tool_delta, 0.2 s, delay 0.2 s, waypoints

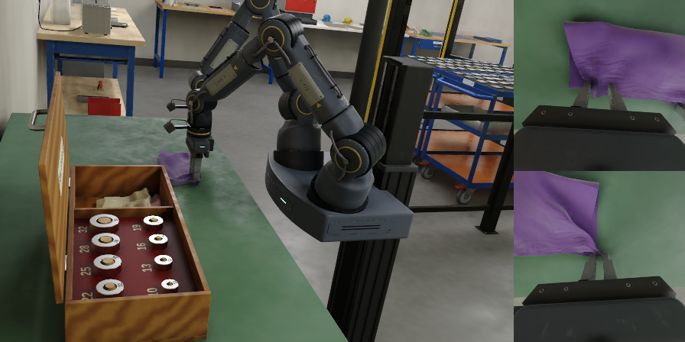R -130 599 1642, 1 100 0, -29 0 96, 12. L -111 601 1448, -2 100 3, -29 -3 96, 32. Base. Camera 616, 5 37 93, 99 -12 0

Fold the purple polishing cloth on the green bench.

R500500500500501499506 L500492502499499500507 B500500500
